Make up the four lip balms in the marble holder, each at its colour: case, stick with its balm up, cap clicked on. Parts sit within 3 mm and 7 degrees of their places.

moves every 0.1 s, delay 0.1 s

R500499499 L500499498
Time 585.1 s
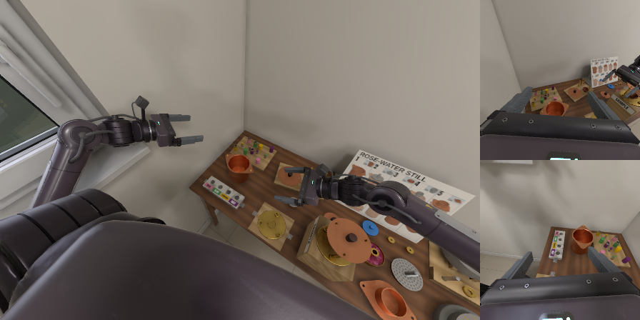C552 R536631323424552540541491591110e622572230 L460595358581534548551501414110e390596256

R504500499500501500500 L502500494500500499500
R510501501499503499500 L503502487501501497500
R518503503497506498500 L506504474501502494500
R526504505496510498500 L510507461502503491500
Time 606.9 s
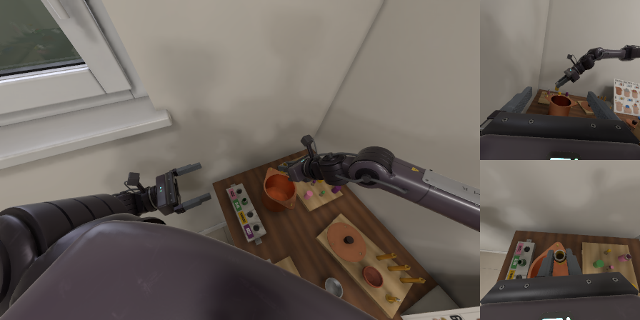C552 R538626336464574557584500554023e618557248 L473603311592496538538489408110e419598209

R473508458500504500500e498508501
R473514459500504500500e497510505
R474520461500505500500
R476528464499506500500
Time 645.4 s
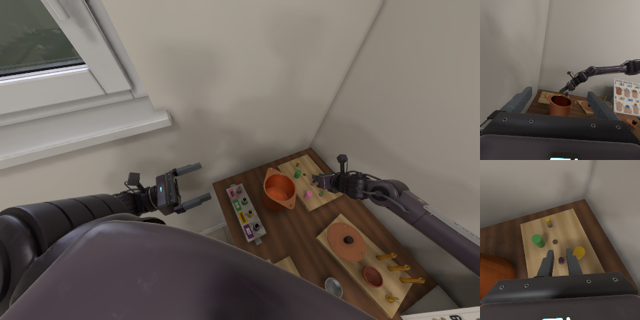C552 R585656345489576564599500517024e619579233 L473603311592496538538489408110e419598209

R499519499
R500519499
R500516499
R500511499
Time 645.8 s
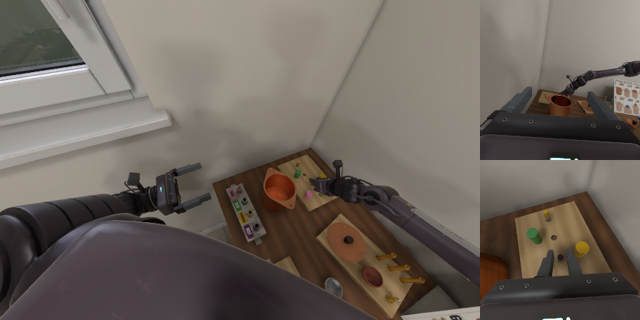C552 R585664345489576564599501517024e617582234 L473603311592496538538489408110e419598209

R500506499
R500503499
R500501499
hold
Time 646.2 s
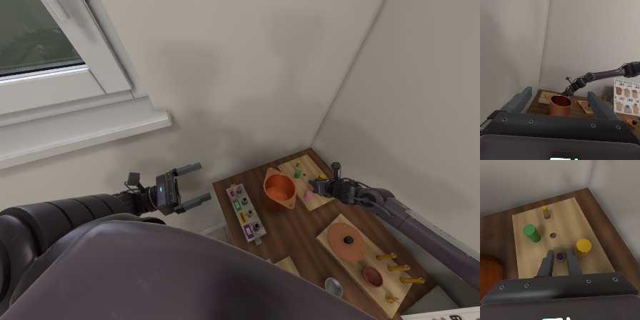C552 R585667345489576564599500517024e616583235 L473603311592496538538489408110e419598209

hold
R499499499500500499487
hold
hold
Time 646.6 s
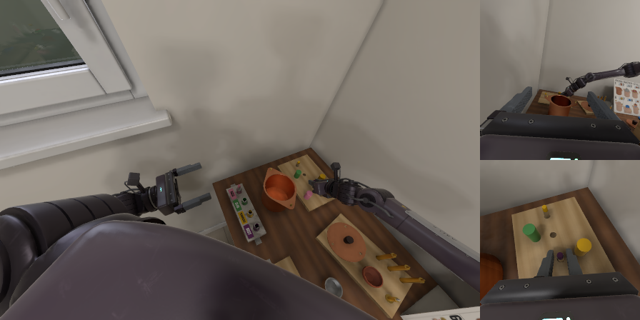C552 R585667345489576564599500517024e616584235 L473603311592496538538489408110e419598209

hold
hold
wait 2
R500499500500500500497
hold
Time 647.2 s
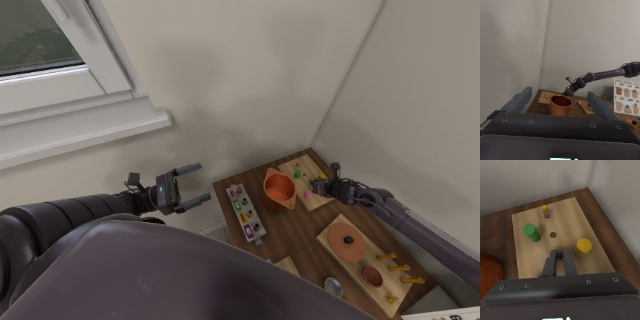C552 R585667345489576564599500517013e616584235 L473603311592496538538489408110e419598209

hold
hold
R499492499
R499483498
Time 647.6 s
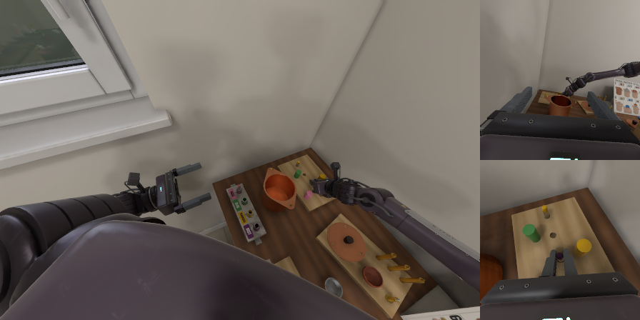C552 R585667345489576564599500517013e616584235 L473603311592496538538489408110e419598209

R499471498
R496462497500498500500
R487458491500495500500
R478459485500492501500
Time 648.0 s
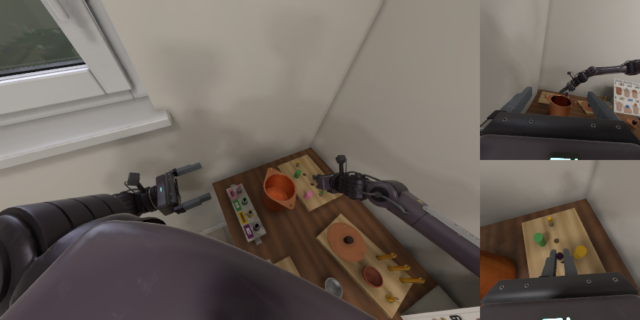C552 R584653344488576564598500519013e619579233 L473603311592496538538489408110e419598209

R471462479500491500500
R467465476500491500500
R464468474500490500500e506486493
R463472471500490501500
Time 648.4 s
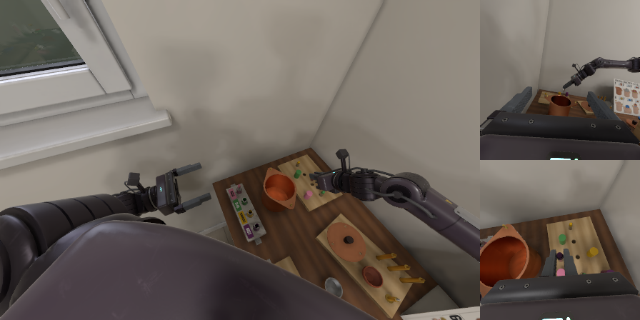C552 R571637335479576562595500532013e622573228 L473603311592496538538489408110e419598209

R462477468500490501500
R461481467500489500500
R459486466501489500500
R459492465500488500500
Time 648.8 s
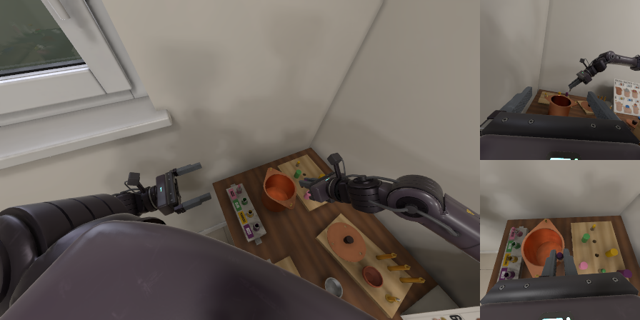C552 R554627321469576558588500547013e624569225 L473603311592496538538489408110e419599209

R458500465500487501500
R458508466500487501500
R463520467500488500500
R469529469501490500500e496513497
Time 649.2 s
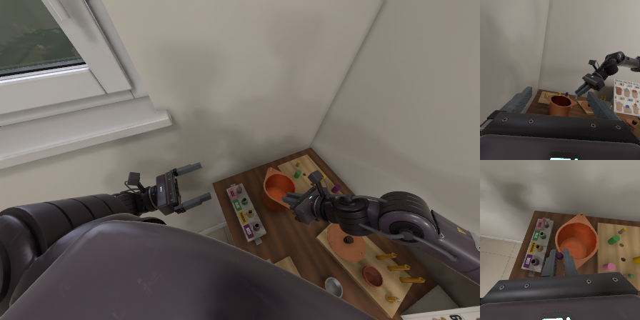C552 R536629306459575551578500563013e624571224 L473603311592496538538489408110e419599210

R473535470501492501500
R478536472500493501500
R483533475500494500500
R487528480500495500500
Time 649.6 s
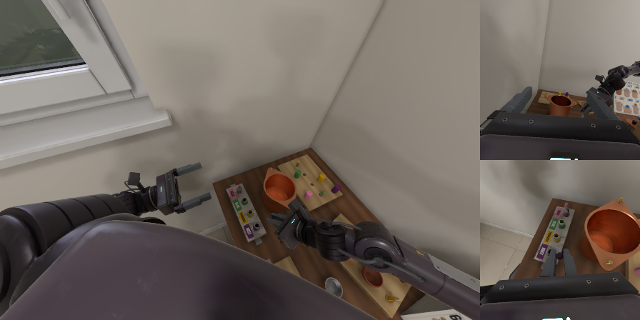C552 R525644294452575546570500572013e622578222 L473603311592496538538489408110e419599210

R491520486500496500500
R495511492
R498505496500499500500
R499501498
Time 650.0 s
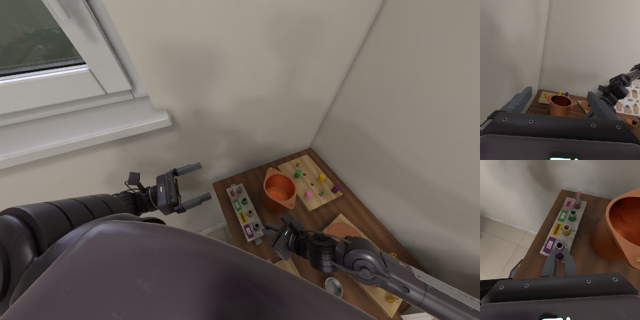C552 R521652289451575544566500575013e620582220 L473603311592496538538489408110e419599210

hold
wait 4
R501500499
hold
hold
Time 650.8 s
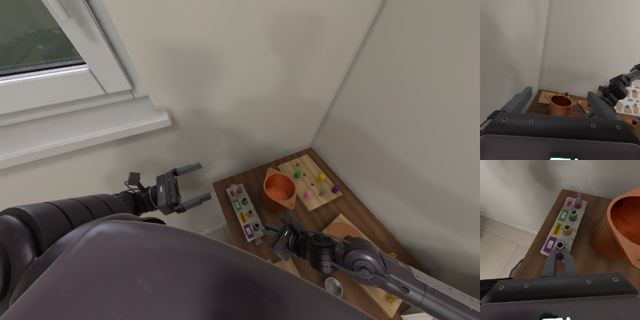C552 R521652288450575544566500575013e620582220 L473603311592496538538489408110e419599210

hold
R495500504
R489501508
R486501511
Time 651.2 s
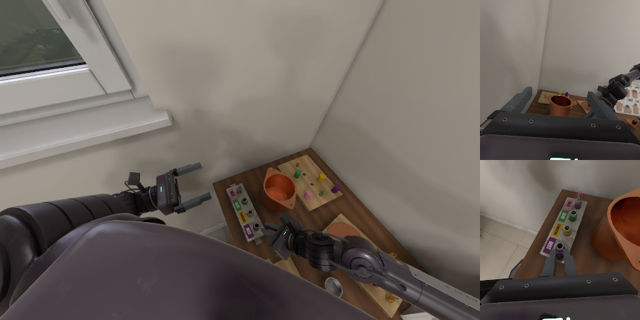C552 R520652290450575544566500575013e620583221 L473603311592496538538489408110e419599210

R486502511
R489503509
R492502505
R495502502
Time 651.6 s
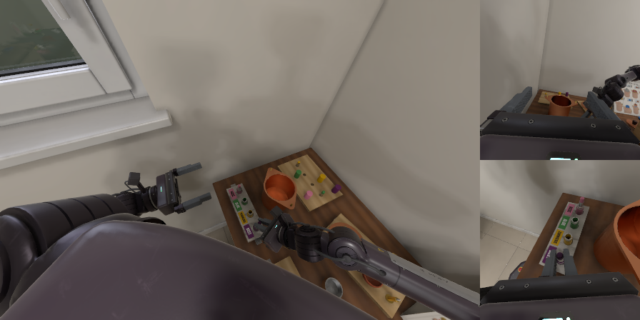C552 R515654294450575544566500575013e617587227 L473603311592496538538489408110e419599209

R498502501
R500504500
R500506499
R500508499
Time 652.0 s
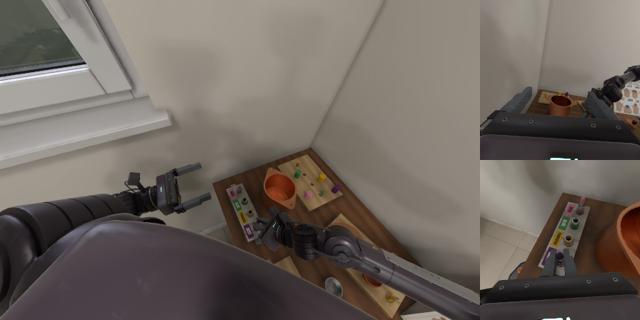C552 R514655295450575544566500575013e616589229 L473603311592496538538489408110e419599210

R500509499
R499508499
R499507499
R500504499
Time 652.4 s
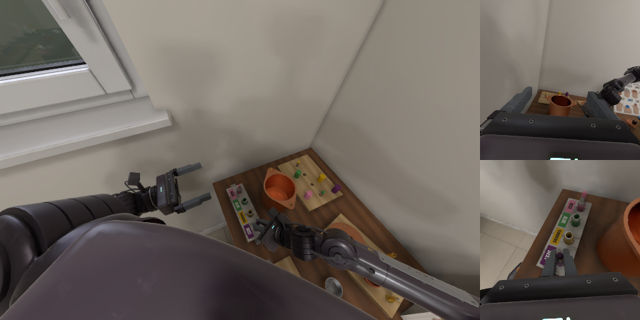C552 R514659295450575544566500575013e615590229 L473603311592496538538489408110e419599210

hold
hold
R500501499500500500511
hold
hold
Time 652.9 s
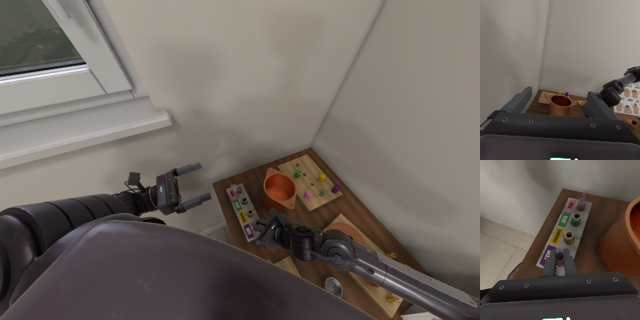C552 R514660295450575544566500575013e615590228 L473603311592496538538489408110e419599210

R500500499
R500498499
R500492499
R500484500
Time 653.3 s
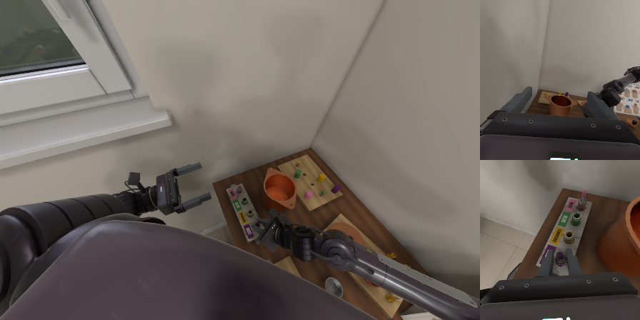C552 R514660295450575544566500575024e615590228 L473603311592496538538489408110e419599210

R503474501500502500500
R508467503500504500500
R519463507500507500500
R530463512500509500500
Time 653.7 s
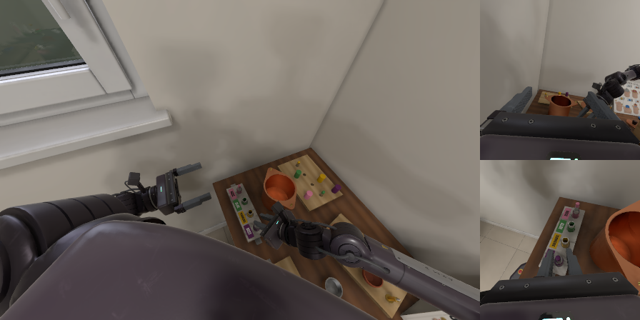C552 R517648296452575546569500572024e617586228 L473603311592496538538489408110e419599210

R538466515499510499500
R541470517499510499500
R545477518500511500500
R548486519500511500500
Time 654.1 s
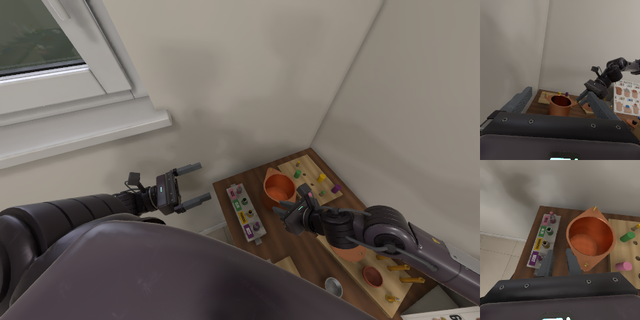C552 R534633304460575552580500560024e622576224 L473603311592496538538489408110e419599210

R550495521500510500500
R549502522499510500500
R548510522499511499500e503492493
R547516522500513499500
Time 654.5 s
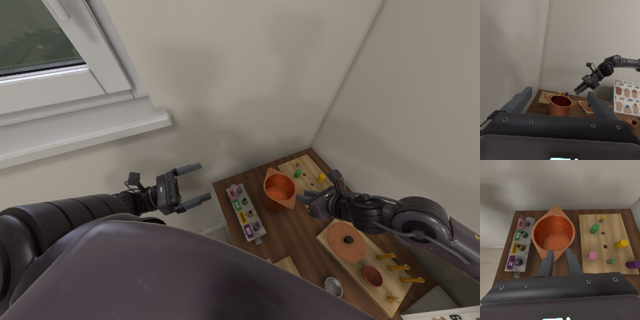C552 R556632313469576557588501547024e625570216 L473603311592496538538489408110e419599210

R545521522500514499500
R543525522499515499500
R541528522499515500500
R538529521500514500500
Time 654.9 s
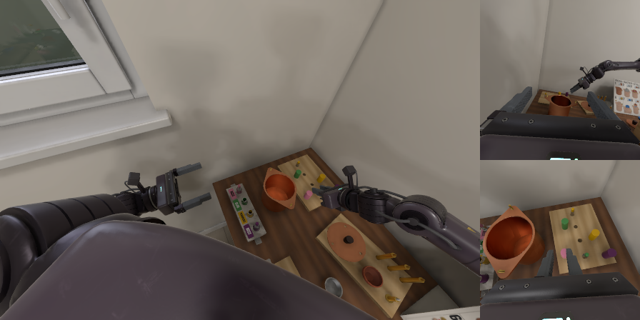C552 R576642323483577561596501527024e625570216 L473603311592496538538489408110e419599210

R532526517500511499500
R526522513500508499500
R517515508500506500500
R510509504
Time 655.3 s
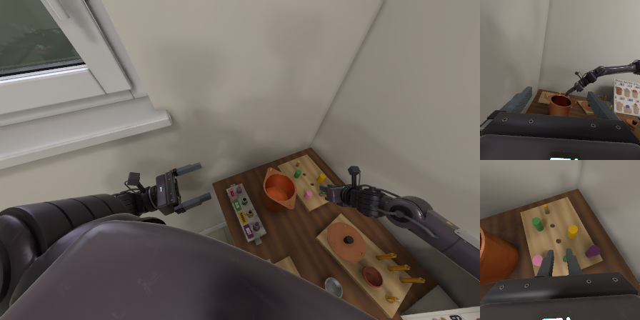C552 R589654330492577563599500512024e623575220 L473603311592496538538489408110e419598209

R504504502
R501501500500501499500
hold
hold
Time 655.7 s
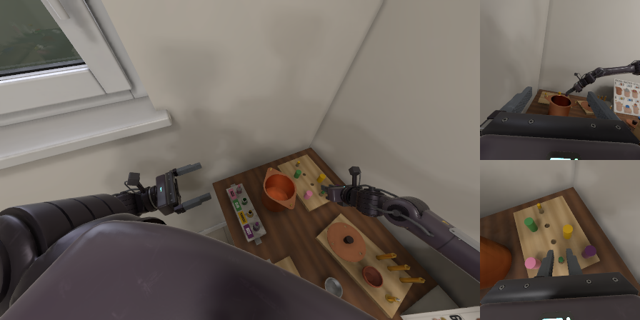C552 R591656332494577563600500509024e622576221 L473603311592496538538489408110e419598209

hold
hold
R500507499
R500515499
R500519499
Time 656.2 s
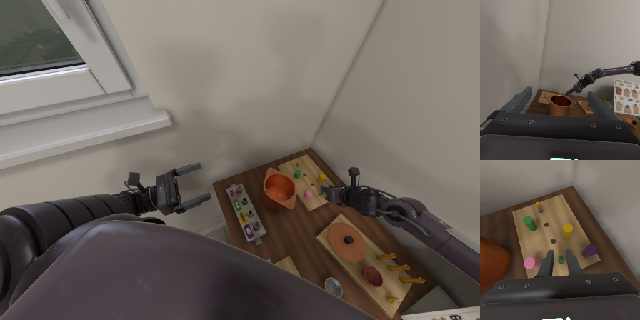C552 R591658331494578563600500509024e622576221 L473603311592496538538489408110e419598209

R500519500
R499516499
R499511499
R499506499
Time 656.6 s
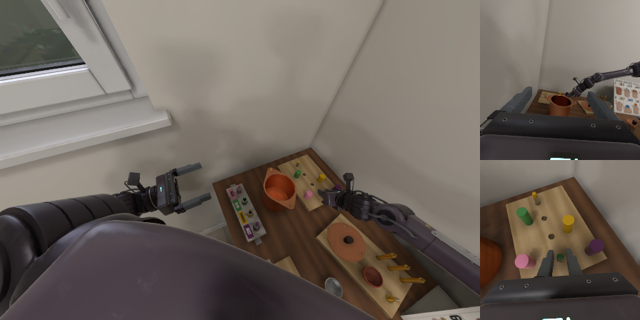C552 R591666331494577563600500509024e621580223 L473603311592496538538489408110e419598209

R499503499
hold
hold
R500499500500500500487
hold
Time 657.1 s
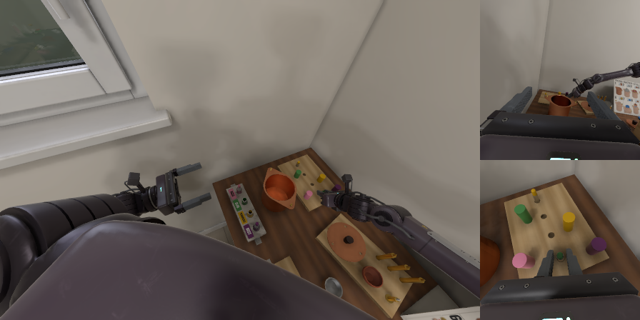C552 R591667331494578563600500509024e620581223 L473603311592496538538489408110e419598209

hold
hold
hold
hold
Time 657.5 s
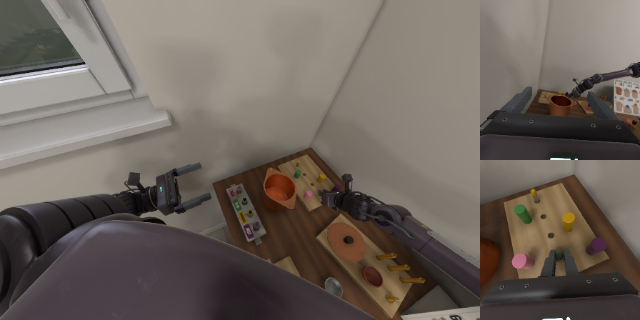C552 R591667332494578563600500509013e620581223 L473603311592496538538489408110e419598209

hold
hold
R500492499500500500497
R499482499
R498470499
